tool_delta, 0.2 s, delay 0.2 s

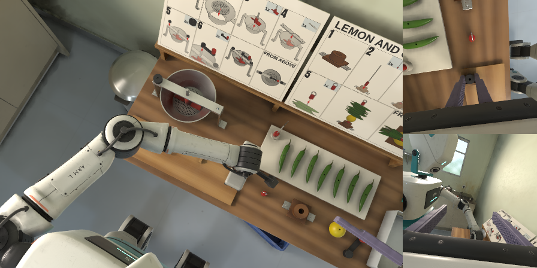R 204 650 -66, -81 7 59, 57 -16 81, 128. L 115 1130 136, 0 100 0, -45 0 -89, 26. Base. Camera 1915, 0 97 22, 100 0 0

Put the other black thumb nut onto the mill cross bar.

L507501466500500486474 B500500500
